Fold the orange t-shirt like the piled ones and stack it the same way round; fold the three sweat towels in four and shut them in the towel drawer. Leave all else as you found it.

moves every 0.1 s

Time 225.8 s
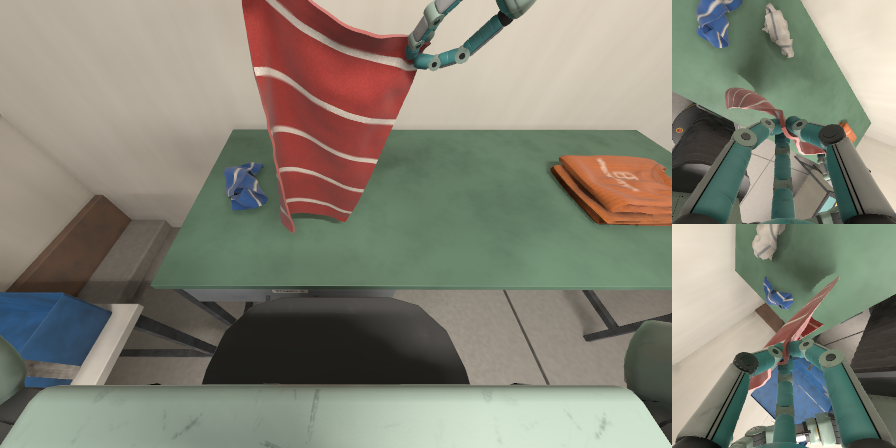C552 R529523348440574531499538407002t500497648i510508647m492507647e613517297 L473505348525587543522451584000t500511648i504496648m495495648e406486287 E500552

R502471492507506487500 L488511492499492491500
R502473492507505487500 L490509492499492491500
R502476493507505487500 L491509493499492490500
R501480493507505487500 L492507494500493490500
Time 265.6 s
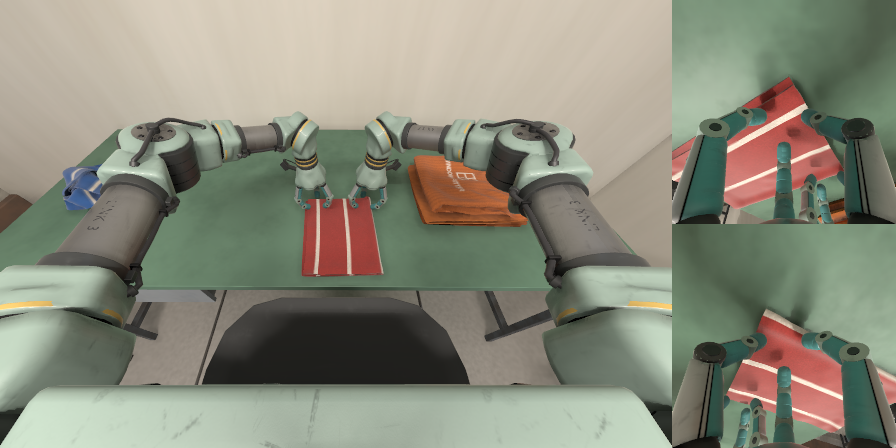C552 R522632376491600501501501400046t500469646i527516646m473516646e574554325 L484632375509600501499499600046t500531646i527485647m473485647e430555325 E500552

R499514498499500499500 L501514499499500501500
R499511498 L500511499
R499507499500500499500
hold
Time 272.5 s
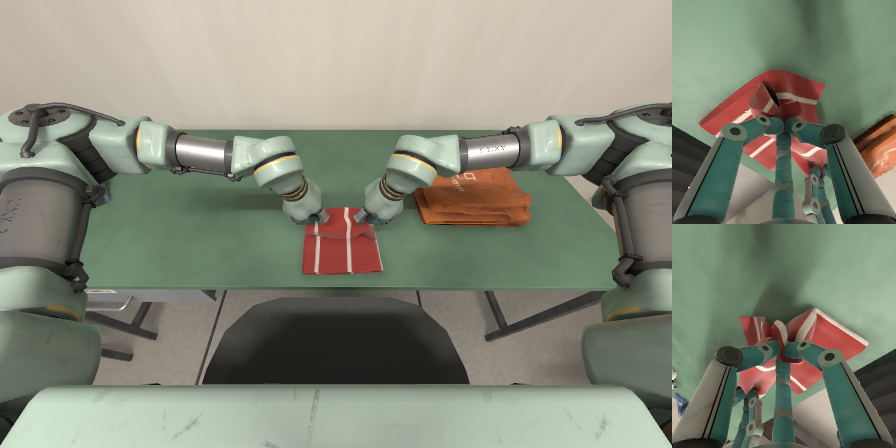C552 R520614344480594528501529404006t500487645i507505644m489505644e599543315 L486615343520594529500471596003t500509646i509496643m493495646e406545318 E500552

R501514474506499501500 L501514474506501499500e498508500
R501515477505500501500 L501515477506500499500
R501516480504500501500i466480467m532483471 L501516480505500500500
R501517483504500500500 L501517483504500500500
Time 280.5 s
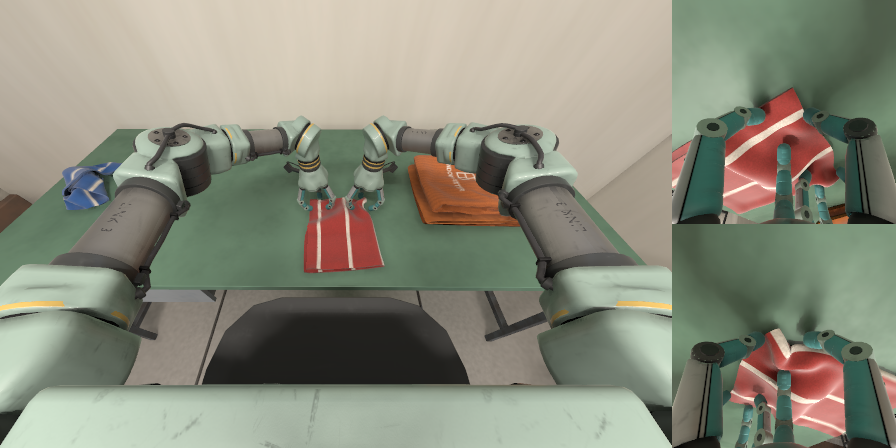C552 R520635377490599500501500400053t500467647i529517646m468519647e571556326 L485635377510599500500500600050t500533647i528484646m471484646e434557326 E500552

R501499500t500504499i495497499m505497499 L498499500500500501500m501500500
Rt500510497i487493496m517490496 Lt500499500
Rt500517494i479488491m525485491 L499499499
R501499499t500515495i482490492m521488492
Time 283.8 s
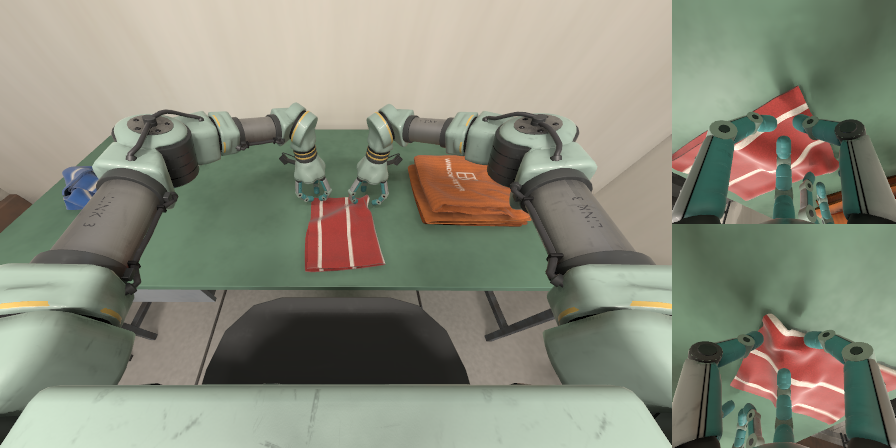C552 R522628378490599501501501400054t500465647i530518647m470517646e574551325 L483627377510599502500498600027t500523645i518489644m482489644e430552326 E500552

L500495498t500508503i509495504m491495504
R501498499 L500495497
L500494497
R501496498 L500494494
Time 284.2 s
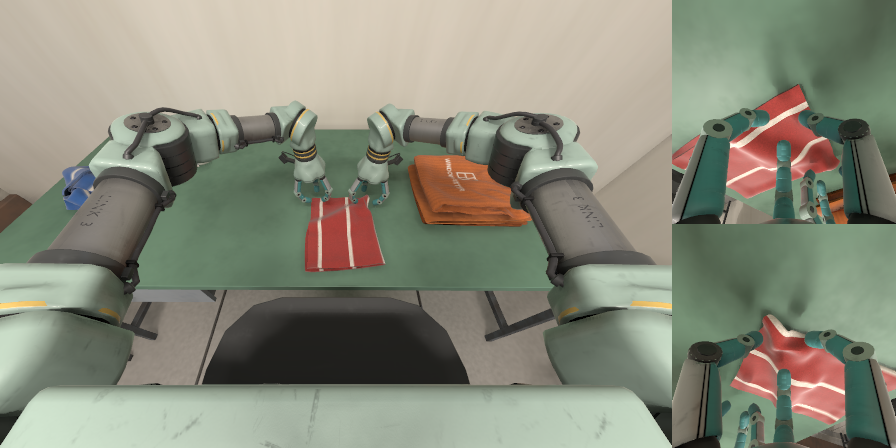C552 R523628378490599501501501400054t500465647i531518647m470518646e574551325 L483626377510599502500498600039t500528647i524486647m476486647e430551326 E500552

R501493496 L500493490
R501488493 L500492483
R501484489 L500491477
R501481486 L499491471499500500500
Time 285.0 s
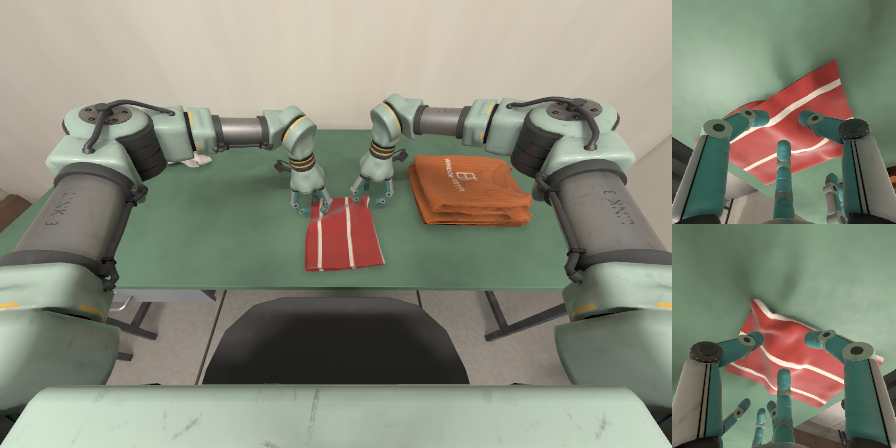C552 R523620371490599501501501400051t500467647i529517647m471517646e580545324 L484622361510599501499499600039t500528647i523486647m477486647e420547323 E500552

R501501470500500499500t500508498i489493497m510494497 L502501466499500501500t500498500i498501500m502501500
R501508462t500502500i498499500m501499500 L503505465t500493498i492505497m508505497
R502512456500500498500t500504501i497499501m502499501 L503509464t500501501i502499501m498499501
R501515452 L504511464500500501500
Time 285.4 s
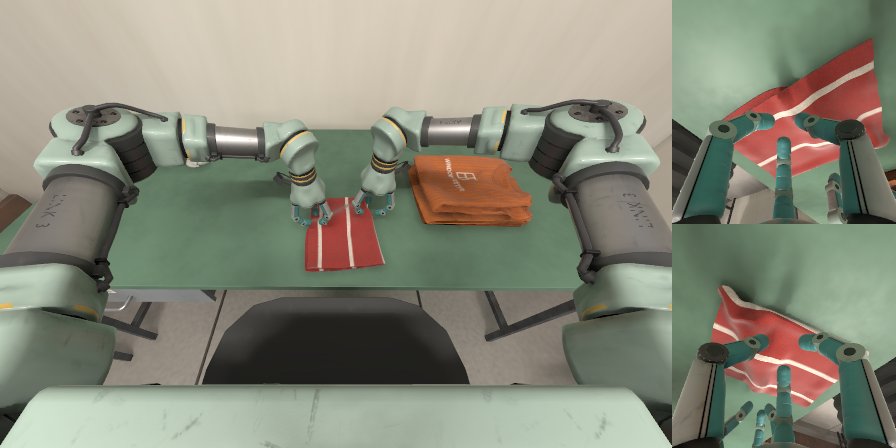C552 R524623359491600501501501400039t500473647i523514647m476514646e586545322 L485624350509600501499500600030t500524646i519489646m481489646e417547322 E500552

R501516451499500498500t500502500i497498500m502499500 L504511466500500502500t500503501
R500515456t500514494i482489491m518490492 L503510471
R500512464t500500499i500499500m501499500 L503508477
R500507477t500497501i504503502 L502505485500500501500
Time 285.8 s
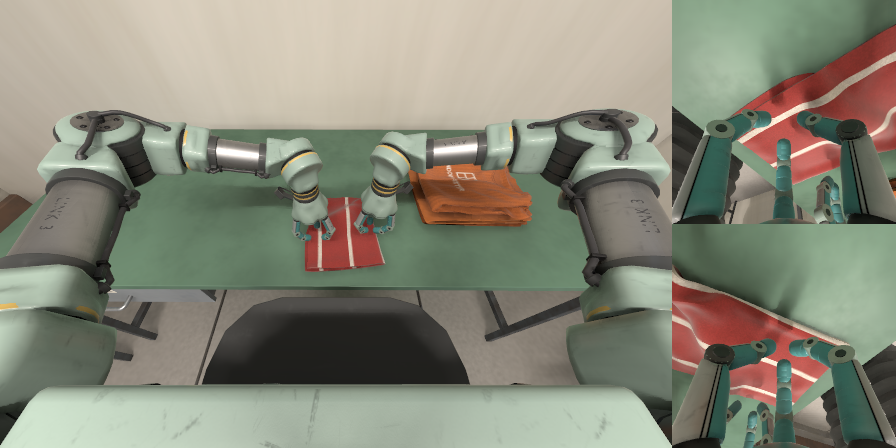C552 R524628346492600500501501400023t500479645i516509644m483510644e590547320 L486628342508600501499499600035t500526647i522487647m478487647e416549322 E500552

hold
R500500495 L500500496
hold
Ri501500500
hold
R500500499 L500501499
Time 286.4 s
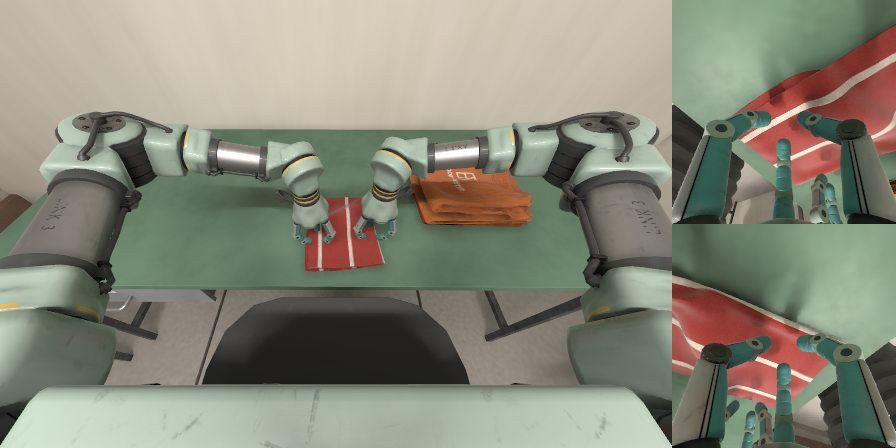C552 R524628344492600500501500400034t500475646i522513647m478512646e591548320 L486628340507600501499499600035t500526647i522487647m478487647e416549322 E500552

R499504499 L500504499
R499508499 L501508499
R498512498 L501511499
R498513499 L501513498
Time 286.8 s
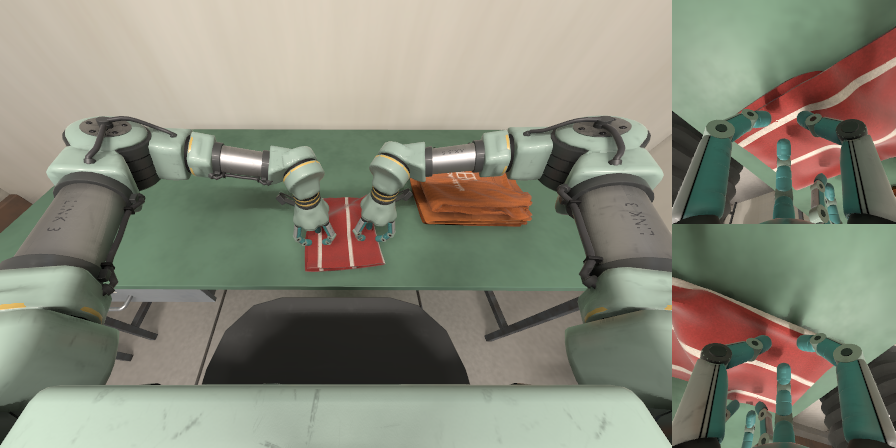C552 R524631344492600500501500400034t500475646i522513647m478512646e591549320 L486631340507600500499500600035t500526647i522487647m478487647e417551323 E500552

R497514499 L501514498
R498512499 L502512498
R498510498 L501510498
R499506498 L501506498
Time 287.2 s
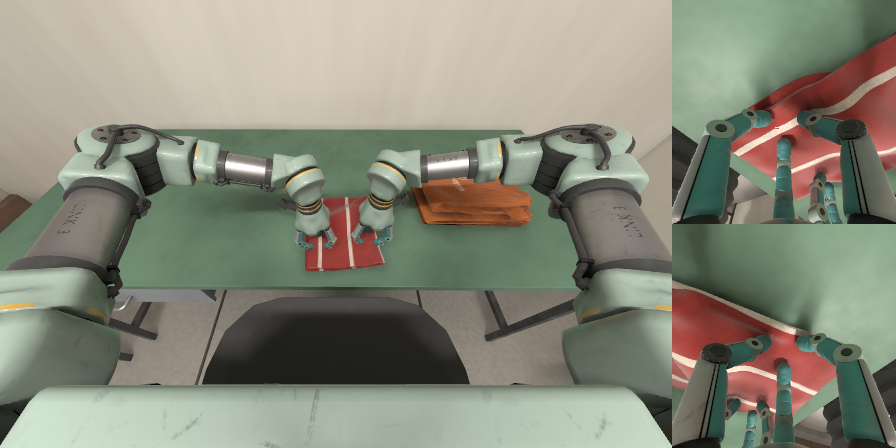C552 R523635344492600500501500400034t500475646i522513646m478512646e590552320 L486635340507600501499499600035t500526647i522488647m478487647e418554323 E500552

R499503496 L500503496
R499502492 L500502493
R499501488 L500501489
R499501484i501502501m500501501e500499500 L500501486
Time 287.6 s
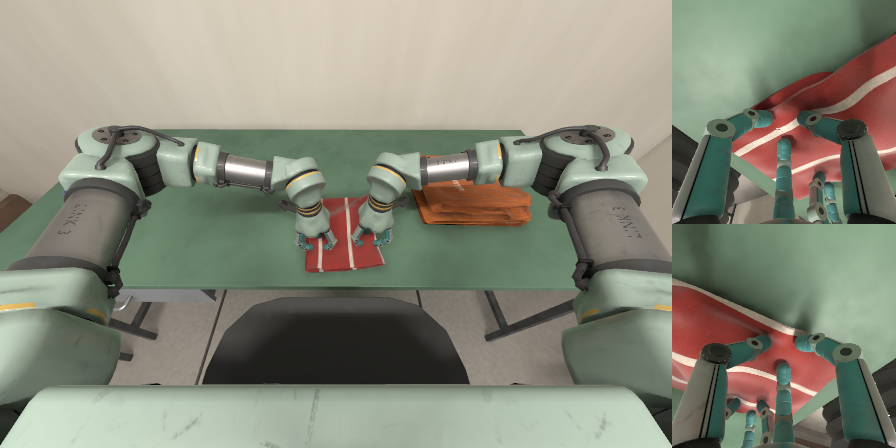C552 R523636342492600500501501400033t500475646i521511646m478512646e590553320 L487636338507600501499499600034t500526647i521489646m478488647e417555323 E500552

R500501479 L500501482i501497501
R500501476t500500501 L499501480t500499500
R500501474i502503502 L499501477
R500501473i502504501 L499501476i502496502m499499500
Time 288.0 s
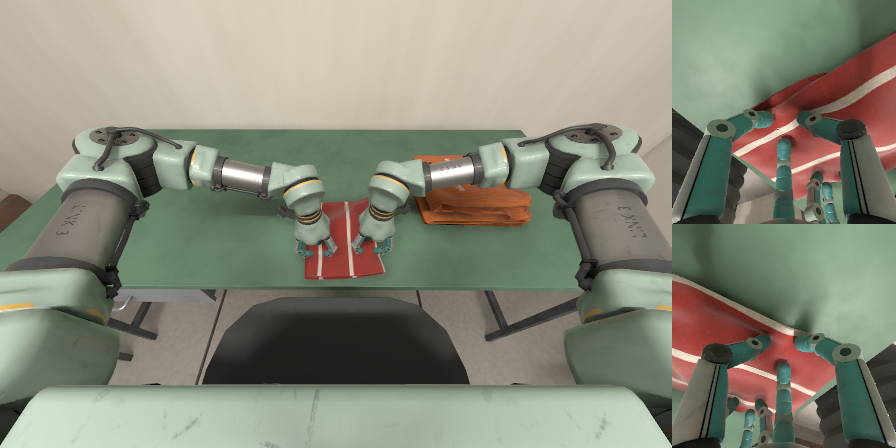C552 R523635335492600501501501400033t500474647i521511646m478512647e591552320 L487635333507600501499499600034t500525647i521489646m478488647e416555323 E500552

R500501472i503504502 L500501476
R500501473i503504502 L500501477i502496502
R500501474t500500499i503504502 L499501478i503496502e501500500
R500502476i503504502 L499501479i503495502
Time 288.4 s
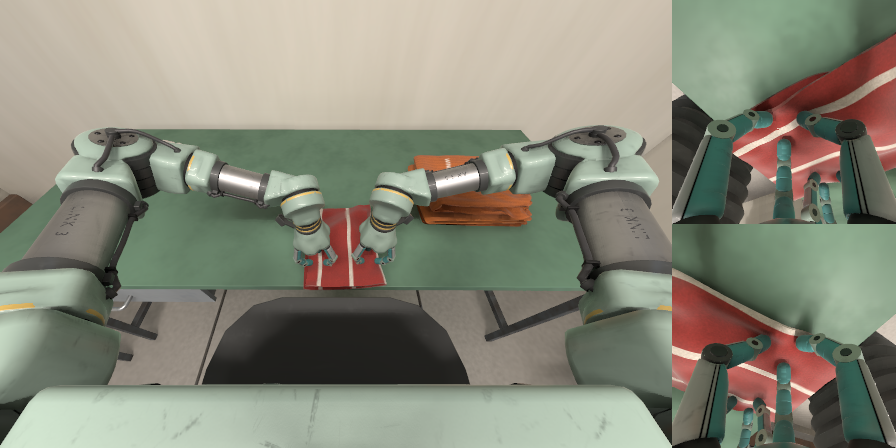C552 R522635327492600501501501400034t500474647i521512646m478512647e592552319 L487635326507600501499499600034t500525647i521488646m478487647e416555322 E500552

R500502478m500502500 L499501481
R500501481 L500501484
R500501485i504504502m499502500 L500501487i504495502
R501500489 L499500491
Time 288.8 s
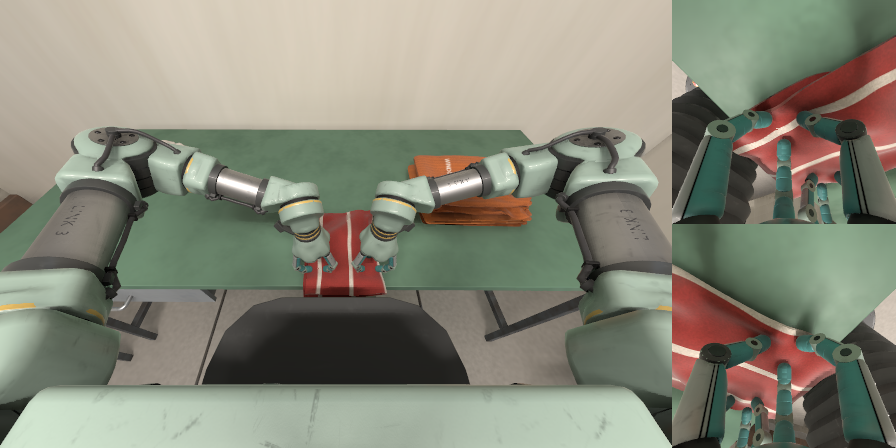C552 R522635322492600501501501400034t500474646i521512647m478513647e593553319 L487635322507600501499499600034t500525647i521488647m478487647e416555322 E500552

R501498494t500501500 L499497494
R501493496 L499493497i504495501
R501488497i504504501 L499487498t500501500i504496501
R501483498m500499500 L499483498
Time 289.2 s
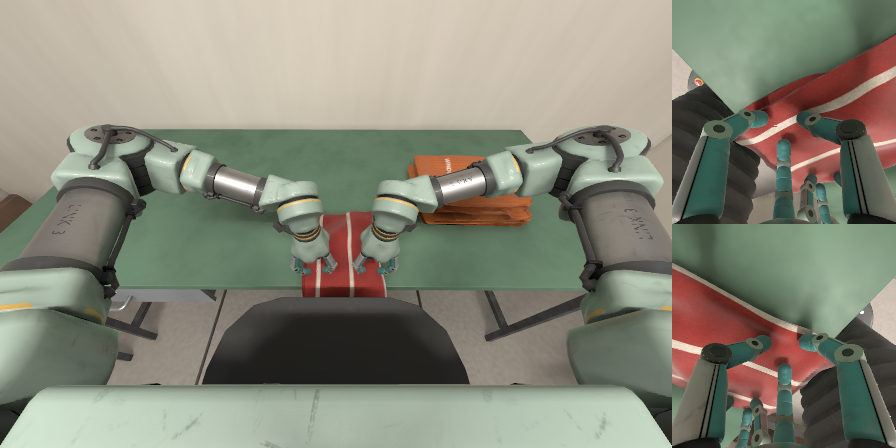C552 R523633321492600500501500400037t500475646i524516648m478514647e593552319 L487633321507600501499499600038t500525647i524484648m477487647e416554322 E500552

R501480499i501501500 L498479499i501501500
R502478500502500500500t500492500i505501499m494503500 L498479499502500499500t500507500i505499499m494497500
R503478501506500501500i504501499 L497478501505500498500t500507500i504500499
R505477503509500503500i503500499 L495478504508500497500
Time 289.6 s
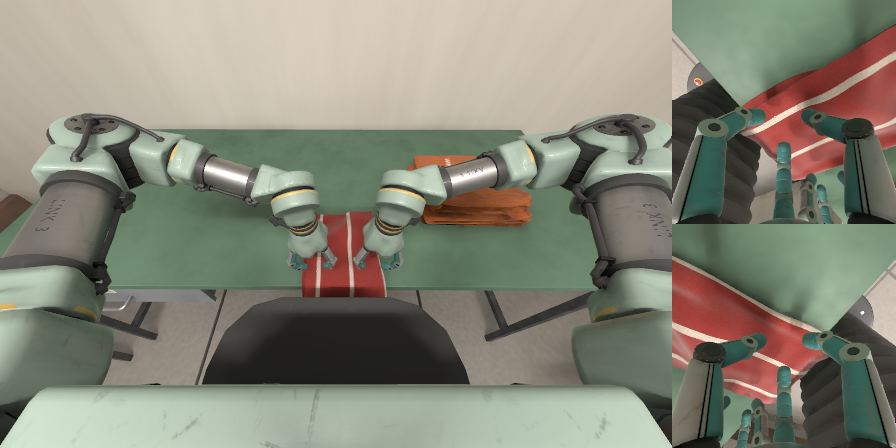C552 R523627322492600504501504400048t500468646i528517647m473516647e595548318 L486627321509600504499496600048t500532647i528484647m473484647e414550322 E500552

R506477506510500504500m498501500 L494477507510501496500
R508477509511500504500 L493477509511501496500
R508477510511499504500 L493477511511501496500
R508480510512499504500 L493480511511501496500
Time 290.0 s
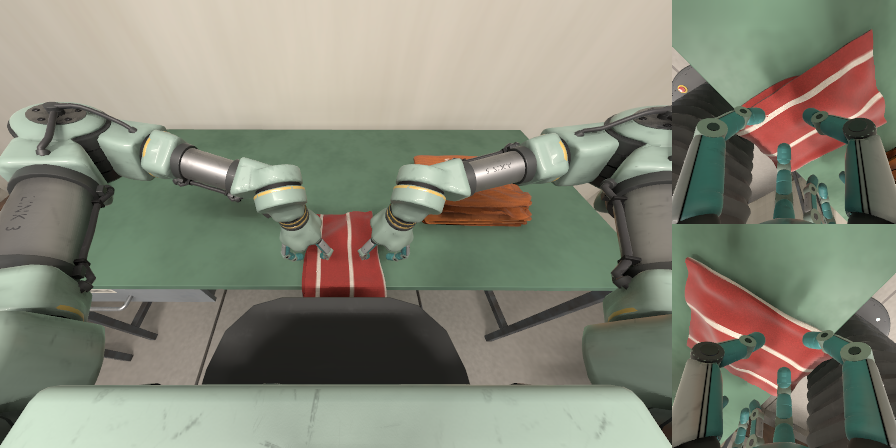C552 R526620325487598516501516401049t500467646i529516647m472516647e600544315 L484619325513598516500484599050t500533647i529484647m472484647e409545320 E500552

R507483509512499504500 L493483509511501496500
R505488506509500504500e514494491 L495488506509500496500
R503492503506500503500 L497492503506500497500
hold
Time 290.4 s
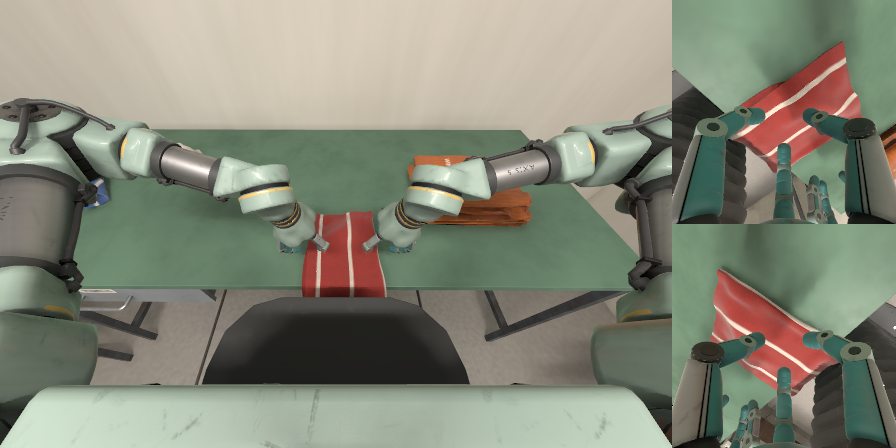C552 R527616328483595525500525403049t500467646i529516647m472516647e605541312 L482616328517595524499475597050t500533647i529484647m472484647e405543318 E500552

hold
hold
hold
B496500500
B485498500
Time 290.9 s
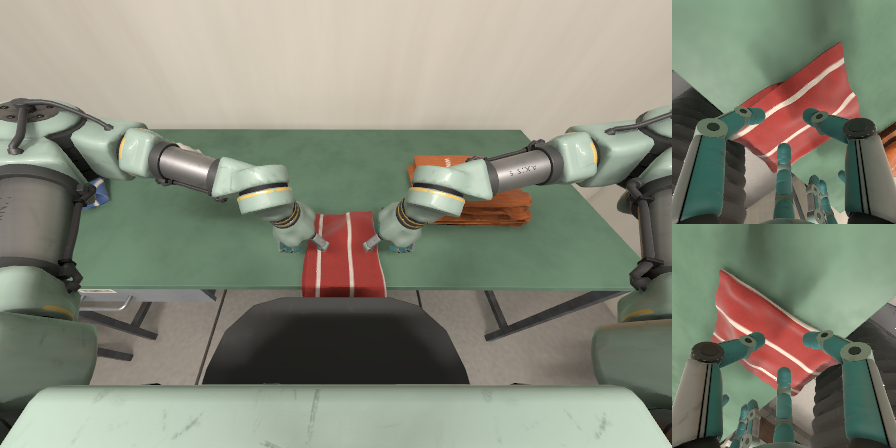C552 R527616328483595525500526403049t500467646i529516647m472516647e605541311 L482616328517595525499475597050t500533647i529484647m472484647e404543317 E500552

B470495501
B457494501
B448493501
B445492501
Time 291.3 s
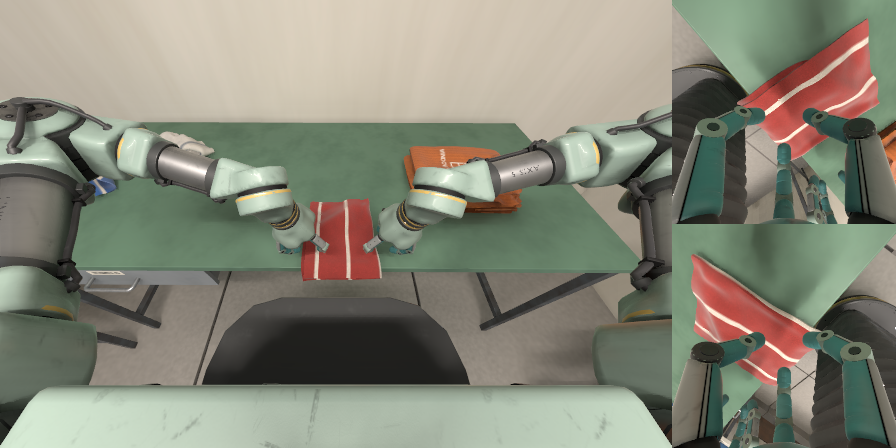C552 R527616327483595526500526403049t500467646i529516647m472516647e605541310 L482615326517595525499475597050t500533647i529484647m472484647e404542316 E500552

B448492501
B457494500
B470496500
B486498500
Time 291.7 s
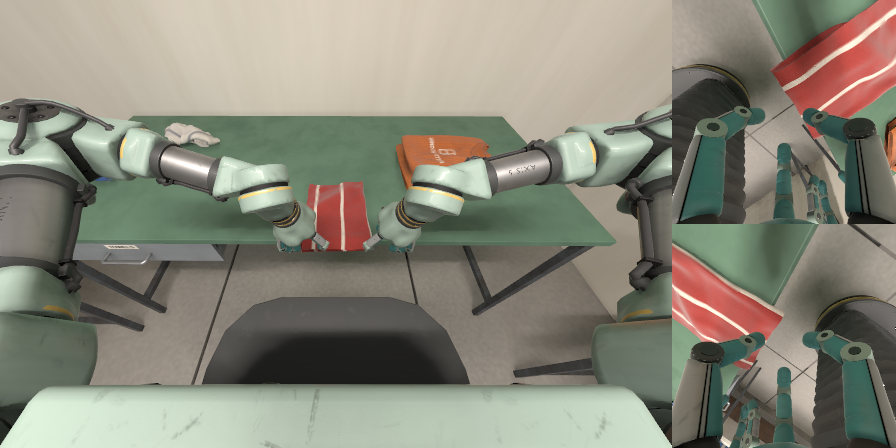C552 R527616329483595526500526404049t500467646i529516647m472516647e604541314 L482615329517595525499474597050t500533647i529484647m472484647e404543320 E500552

hold
hold
R500500501502494499500t500493500i506504500m494503500 L497500501502506501500t500507500i506497500m494496500 B500500500
R502499496505487497500t500485500i513508500m486508500 L496499497505513503500t500515500i513493500m487492500
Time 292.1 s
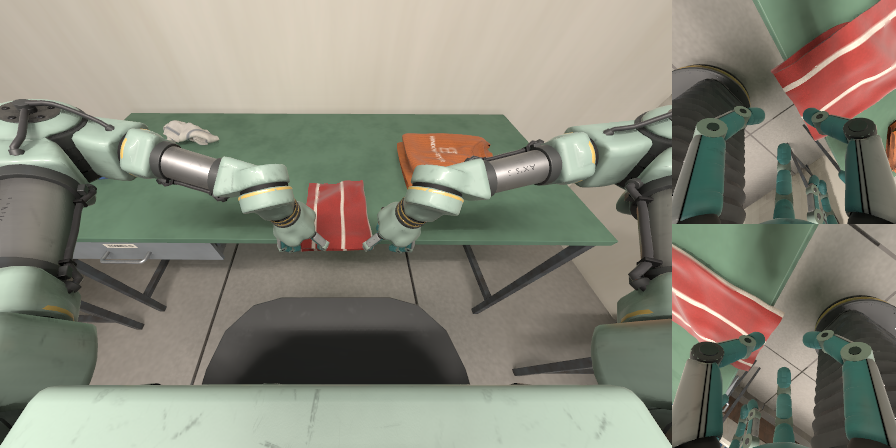C552 R527616328483595525501526403052t500465646i530517647m471517647e605541310 L482616328517595525501475597053t500535647i530483647m470483647e404543316 E500552

R504499495507482496500t500483500i515509500m484509500 L494499495507518504500t500517500i515491500m485491500
R504501498507480496500t500488500 L492501498507520504500t500512500
R504502502506480496500 L490503501507520504500
R504503503506480496500 L489503503507521504500
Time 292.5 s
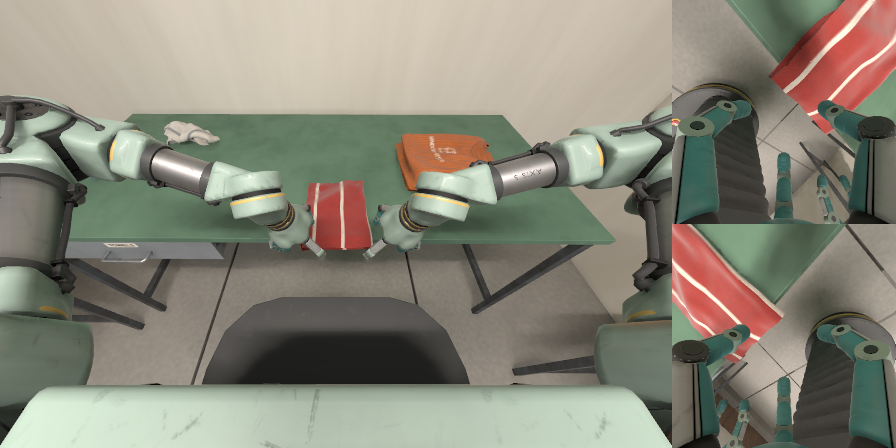C552 R528617329481594529523533408086t500449646i544525647m456526647e606540311 L480617329519594528522468592086t500551647i544475647m456475647e402542316 E500552

R505503502507480496500 L489503502507521504500
R505502501507479496500 L488502501507521504500
R506502500507479496500e506495494 L488502501507520504500
R505502501507479496500 L487503501507520504500e487493491
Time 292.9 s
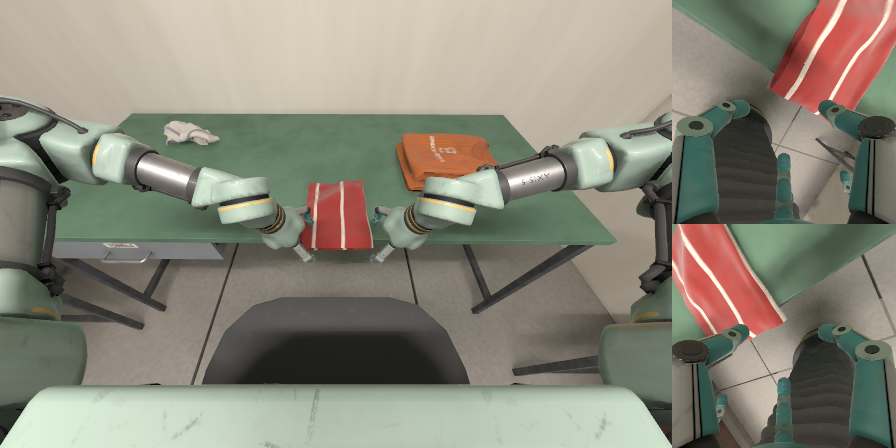C552 R530618329478593531545538419087t500448646i544526647m455526647e609539308 L476618329522593531544463581087t500552647i545474647m456474647e398540313 E500552

R506503501507480496500 L486504501506520504500e486494490
R506504502507480495500 L487503502507520504500
R506504502506480495500 L487504502507520504500
R506504502507480496500 L487504502507521504500
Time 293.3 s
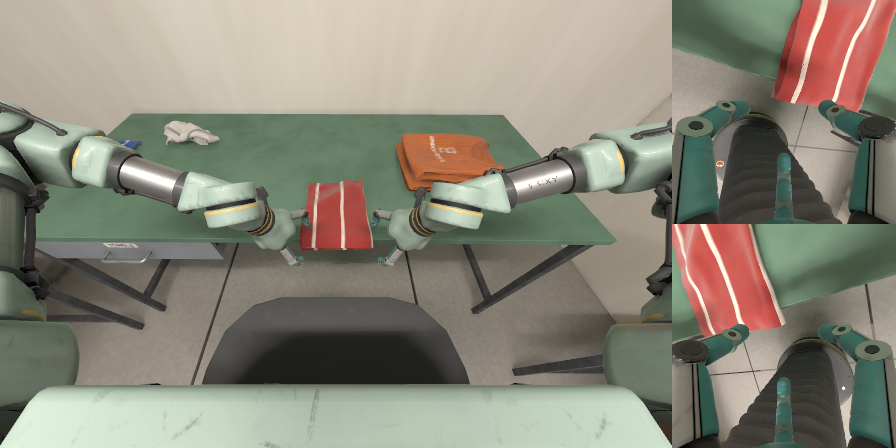C552 R532619330476591533564540435087t500448646i544526647m455526647e611538307 L472619330524591532563460566087t500552647i545474647m456474647e393539310 E500552

R505503502507480496500 L488504502507521504500
R505504502507480496500 L489504502507520504500
R505504502506480496500 L490504502507520504500
R504504502506480496500e509505494 L491504502507520504500
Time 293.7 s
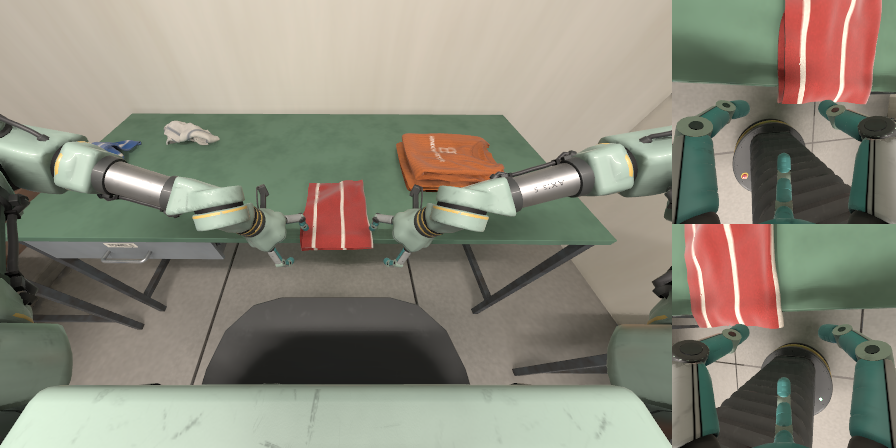C552 R534621331472590533579541454087t500448646i544526647m455526647e613537305 L469621331528590533578458546087t500552647i545474647m456474647e389538307 E500552

R504504502507480496500e508508494 L492504502507520504500
R503505502507479496500e508510495 L493504502507520504500e490505492
R503505502507479496500e507510495 L495504502507521504500e489509492
R502505502507480496500e506508496 L496505502506520504500e490514493
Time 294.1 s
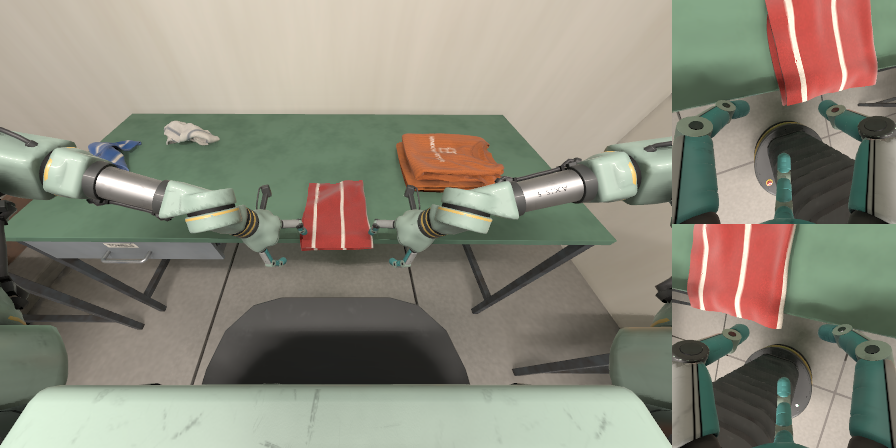C552 R535623333469589533589540477087t500448646i544526647m455526647e616540303 L466623332532589533588460523087t500552647i545474647m456474647e385539304 E500552

R500505501507484497500e505509497 L497506502507517503500
R500505501507488499500e505513496 L499506502507513501500
R500506501507490501500e507516494 L500506501507510499500
R500507501507491501500e508518493 L501507501507508499500e493516496
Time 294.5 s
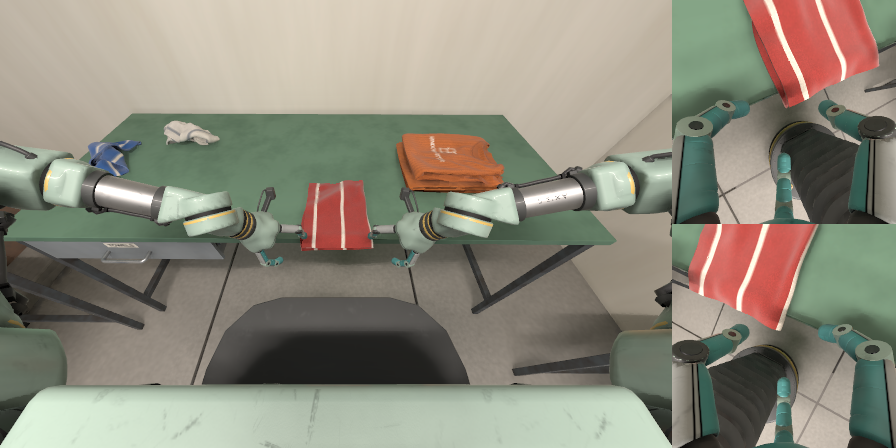C552 R535625333465587535592539495087t500448646i544526647m455526647e618544301 L466625333536587534592460505087t500552647i545474647m456474647e383543302 E500552

R499508501507492502500e508519494 L501508501507508498500e492520493
R498508501507492502500e507520494 L502509502507508498500e493521494
R498509501507492502500e506521493 L502509502507508498500e492521494
R497509502507492502500e505521493 L503509502507508498500e494521495
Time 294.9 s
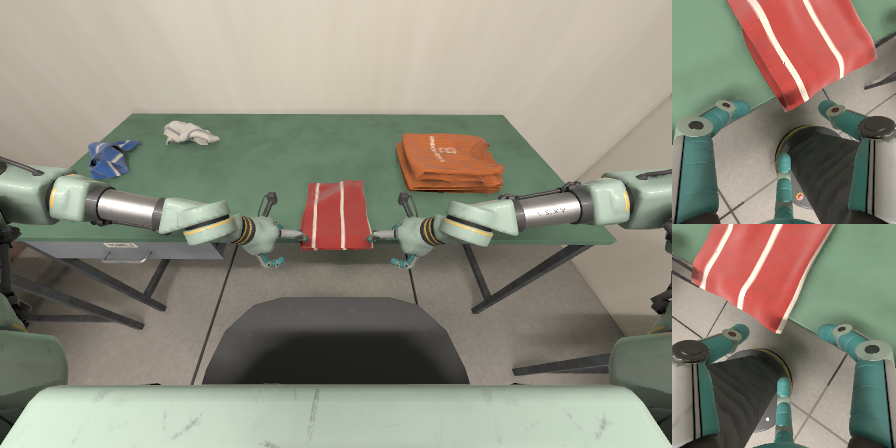C552 R534628334460584538591541507087t500448646i544526647m455526647e621550299 L467628334540583537591459493087t500552647i545474647m456474647e380549300 E500552

R497510502507492502500e505520494 L503510501507508499500e494521494
R497510501507492501500e504520494 L503510501507508499500e496521495
R496510501507492501500e504519494 L503510502507508499500e496521495
R497511501507492501500e504519494 L503510502507508498500e497520494
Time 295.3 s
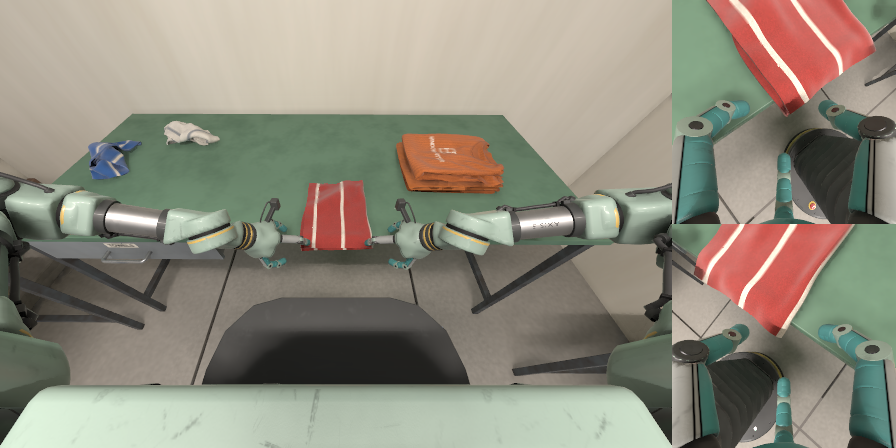C552 R533631335455580540589541518087t500448646i544526647m455526647e622557297 L468631335545580540589459482087t500552647i545474647m456474647e378556298 E500552

R496510501507492502500e503518494 L504510502507508498500e495520493
R496510501507492502500e503518494 L504509502507508498500e497517494
R496509501507492502500e502517494 L504509502507508498500e497518494
R496508502507491502500e502517494 L504508502507509498500e499517494
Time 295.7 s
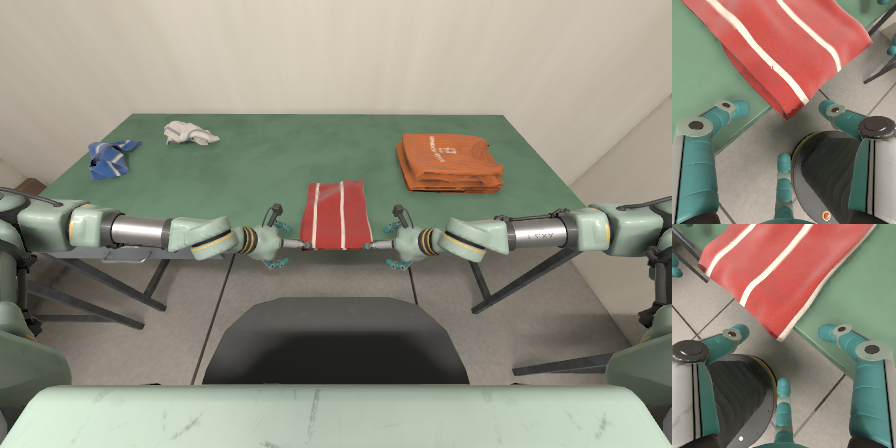C552 R532635336450576542586541530087t500448646i544526647m455526647e624562295 L469635336550576541586459471087t500552647i545474647m456474647e377562296 E500552

R496508502507491501500e502516494 L504508502507508498500e498517494
R495507502507492501500e501515495 L505507502507508499500e498515495
R495506502507492501500e500514496 L505506502508508499500
R495505502507492502500e501513495 L505506502507508498500
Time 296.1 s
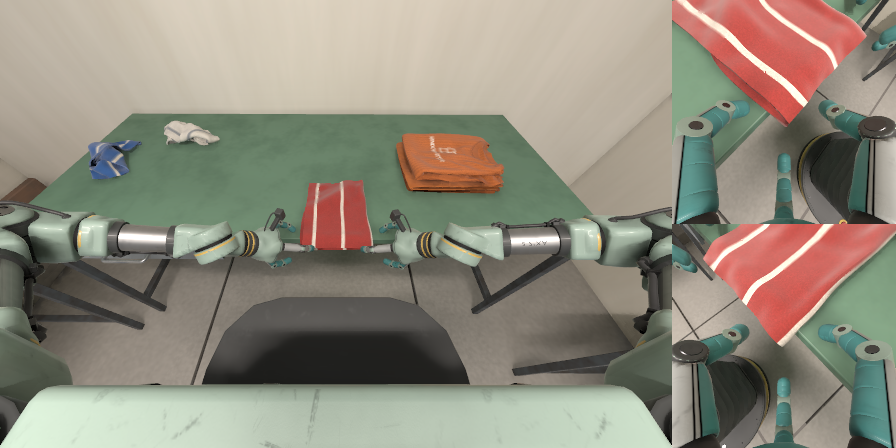C552 R530637337445572542582539541087t500448646i544526647m455526647e624567293 L471637337555572542582460459087t500552647i545474647m456474647e376567294 E500552

R495504502507492502500e501512495 L504505502507508498500e499512496
R495503502507492502500e500510496 L505503503507508498500e500511497
R495502503e498509499 L505502503505506499500e501510498
R494500504503497501500e497508501 L506500504e503509500
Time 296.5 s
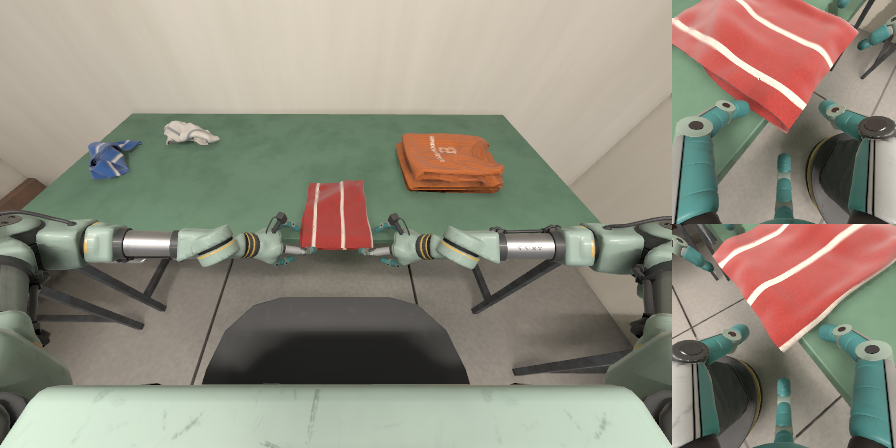C552 R528639338440568542578537551087t500448646i544526647m455526647e624571291 L472639339560568542578462450087t500552647i545474647m456474647e376571292 E500552

R493500504e495508503 L507500505
R492500504e494507505 L508500505
R491500505e493508506 L509500505e508508506
R490500506e492508507 L510499506e508509506
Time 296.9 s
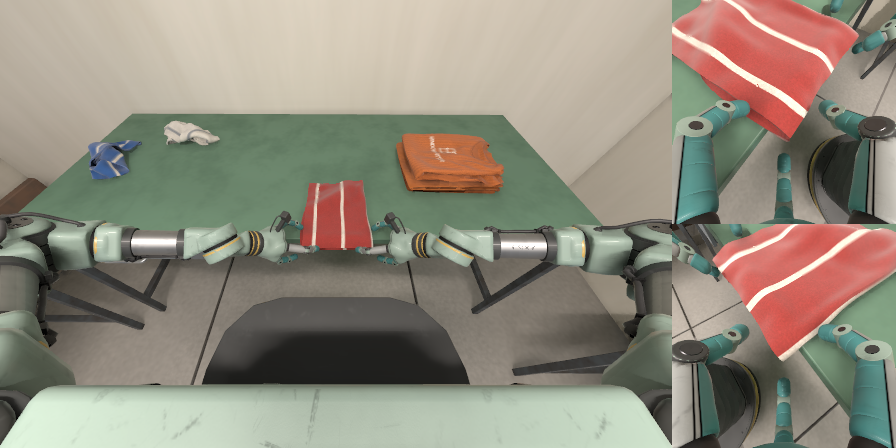C552 R526639340439567542577537552087t500448646i544526647m455526647e623573292 L475639341561567542577463448087t500552647i545474647m456474647e378573294 E500552

R490499506e491509507 L510499506e508510505
R490499506e491508507 L510499506
R489499506e490509507 L511499506
R489500506e490508507 L511499506e510509507
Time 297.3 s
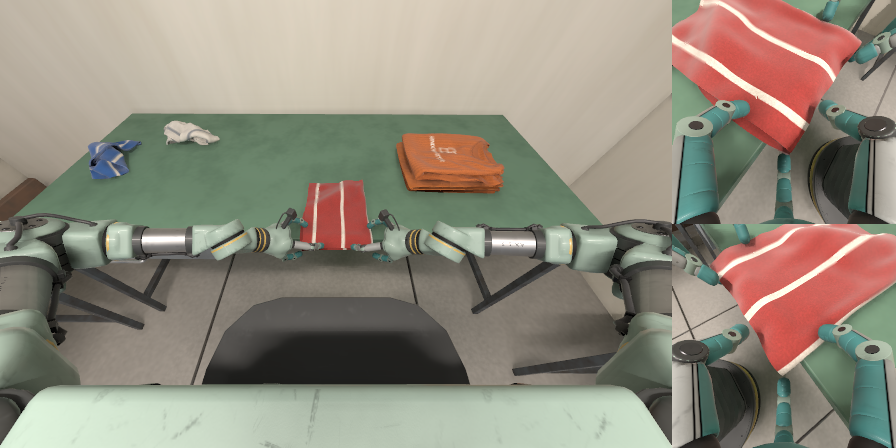C552 R522639342439567542577537552087t500448646i544526647m455526647e620576294 L478639343561567542577462448087t500552647i545474647m456474647e380576295 E500552

R489500507e490507508 L511500506e509510505
R490500506 L510500506e509510505
R490499506 L510499505
R491499505 L509499505
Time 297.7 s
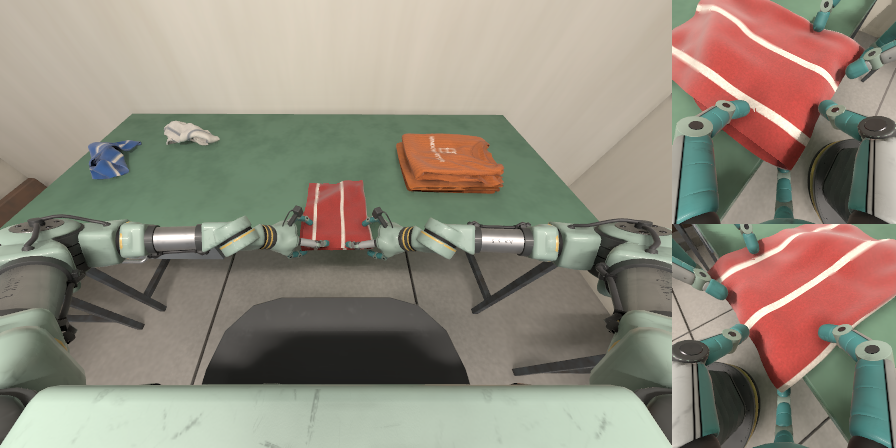C552 R519640344439567542577537552087t500448646i544526647m455526647e618578296 L482640345561567542577462448087t500552647i545474647m456474647e383579297 E500552

R492499505 L508499504
R492499504 L508499504
R494499503 L506499503
R495499502 L505499503
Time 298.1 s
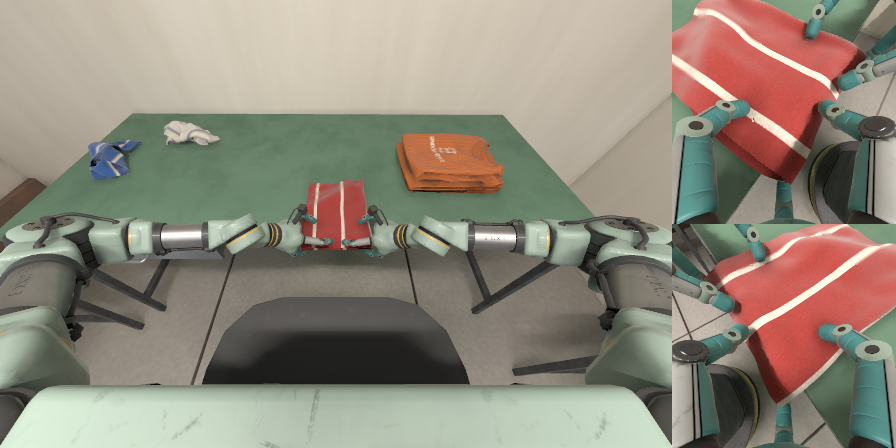C552 R517640346439567542577537552087t500448646i544526647m455526647e615579298 L484640347561567542577462448087t500552647i545474647m456474647e385579299 E500552

hold
R498499500
hold
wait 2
R500497498t500505500i496498500m504498500 L500498497t500495500i496503500m504502500
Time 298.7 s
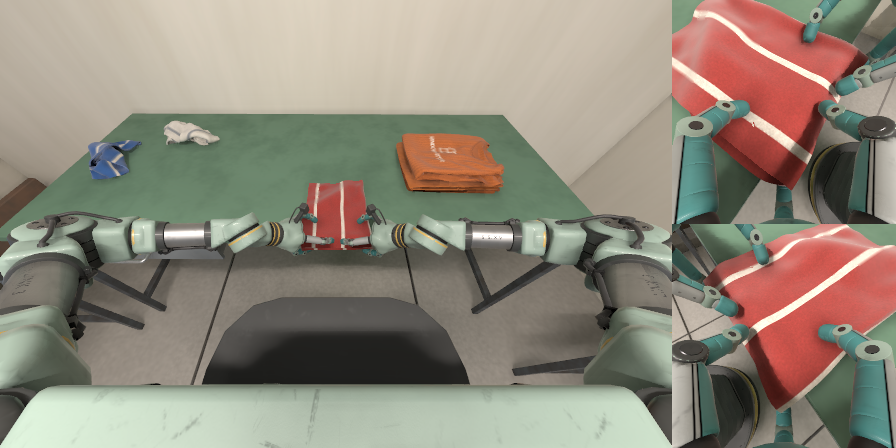C552 R516640347439567542577537552087t500448646i544526647m455526647e615579299 L485640347561567542577462448087t500552647i545474647m456474647e386580299 E500552

R501496496 L500497496
R502495495i496498500m504498500 L499496495501499500500t500499500i499501500m501501500
R503496495t500507499i491495499m509495499 L499495495t500492499i489506499m511506499
R503496495t500503500i497498500m503498500 L498496495t500496500i497501500m503502500
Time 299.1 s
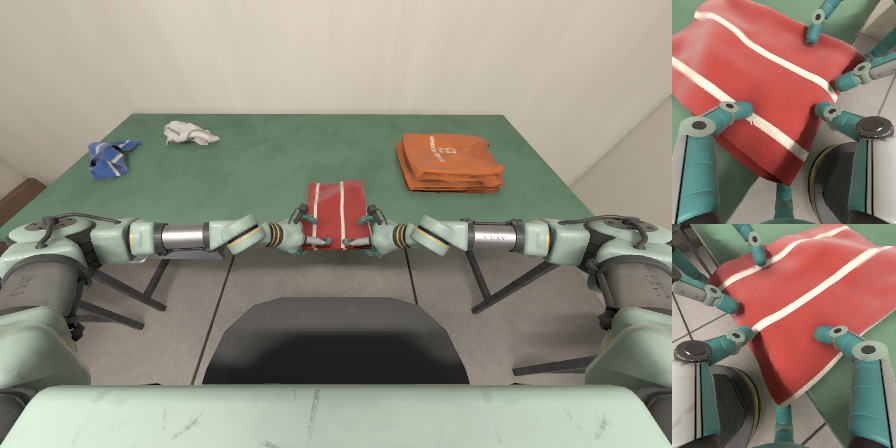C552 R516639346439567542577537552075t500454646i539523646m460523647e615579298 L485639346561567543577463449077t500547647i540477647m460477647e385580298 E500552

R503497496t500505500i496498500m504498500 L498496496t500495500i496502500m504503500
R503497497t500512498i486492497m514492497 L497497497t500491499i489506498m510506498
R502497498t500502500i498498500m503498500 L498497497t500482496i477513493m523513493
R502497497t500504501i498498501m503498501 L498497497t500495500i497502500m503502500
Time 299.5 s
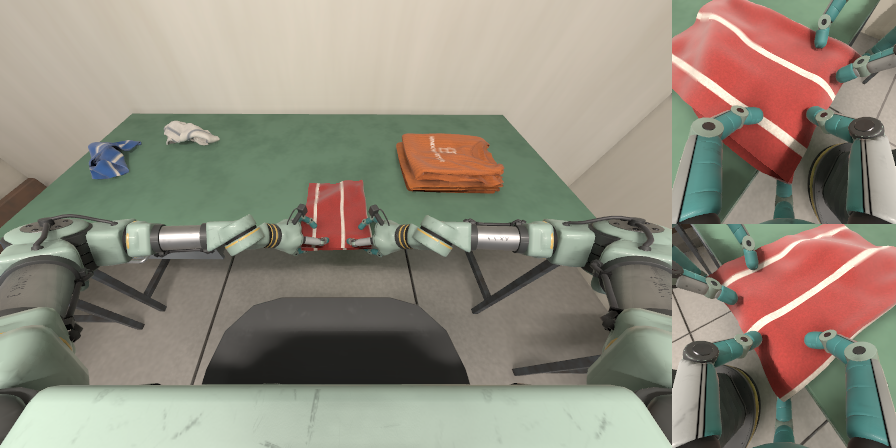C552 R517638345439567542577537552054t500464645i529517645m470517645e616578297 L484639346561567543577463449047t500534645i526485644m474485644e384580298 E500552

R502497497t500507499i491495498m509495498 L498497497t500494499i494503499m506503499
R502497497t500502500i499500500m501500500 L497497497t500505502i508495503m491495503
R502497497t500506499i492496498m508495498 Lt500499501i501499502m499499502
R502497497t500515496i482490493m519489493 L498497498i499501501m502501501
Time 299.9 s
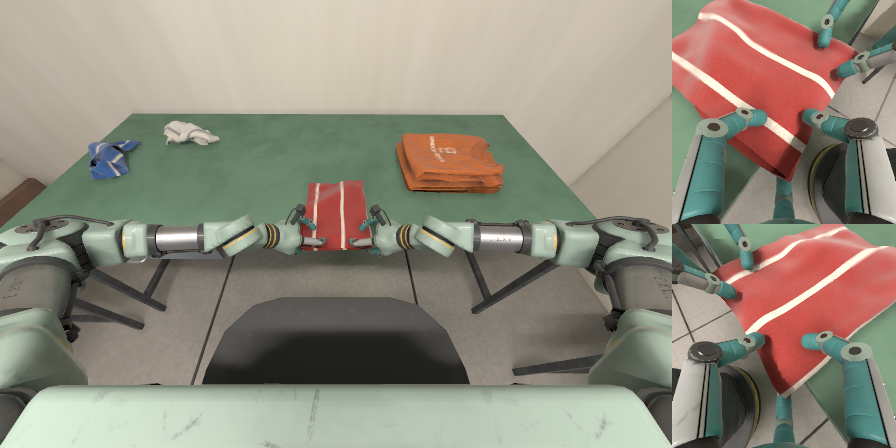C552 R518638344439567542577537552047t500467646i527515645m474516645e617578297 L483638345561567543577463449048t500533646i527484646m473484646e384579297 E500552

R502497497t500503501i499500501m501499501 L498497498t500488496i484509494m516509494
R502497498t500505499i494496499m507496498 L498497497t500497499i497502499m503502499
R502497497t500498503i505502504m495503504 L498497497t500490497i489507496m511506496
R502497497t500499501i504502502m496502502 L498497497t500502503i504498504m497498504
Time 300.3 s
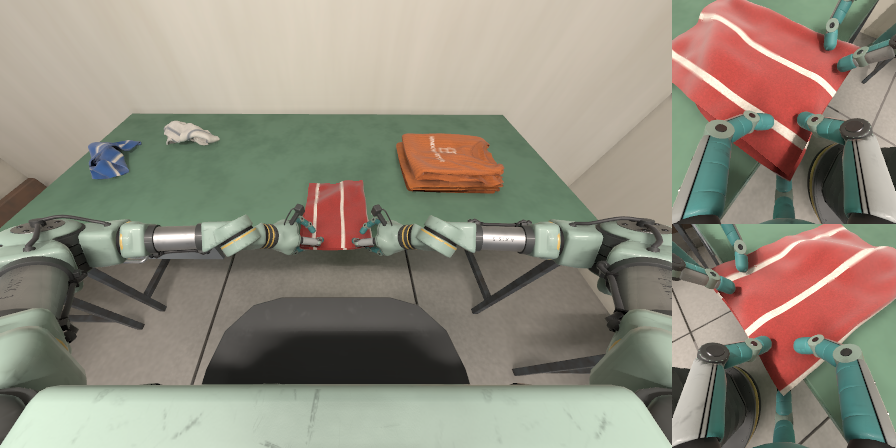C552 R519637344439567542577537552028t500475645i518511644m482510644e618577296 L483637344561567543577463449029t500525644i518490643m482489643e383579297 E500552

R503498497t500504499i495497499m505497499 L497497497t500500502i503498503
R503498498t500501501i501501501m499501501 Lt500498500i497502500m503502500
R503497498t500506498i492496497m507496497 L497497497t500487495i483510492m517510492
R502497497t500500502i500500502m499500502 Lt500497501i498501501m502501501
